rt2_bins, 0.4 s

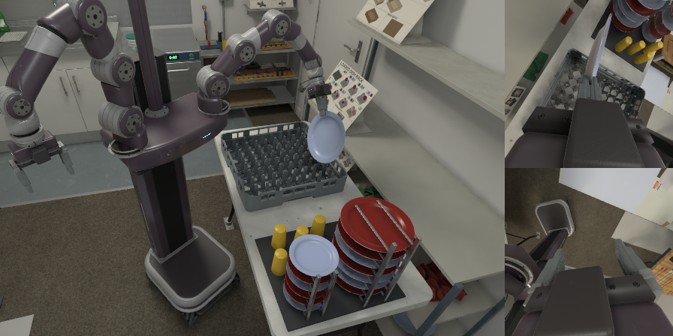R 127 -444 489, 0 -1 -100, 0 -100 1, 94. L 332 582 360, 57 -23 -79, -19 -97 15, 3. Base. Camera 955 -538 1083, -52 56 -65, 72 70 3

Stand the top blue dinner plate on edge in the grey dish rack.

0 128 128 128 128 128 128 0 105 153 102 170 123 102 255 128 128 128
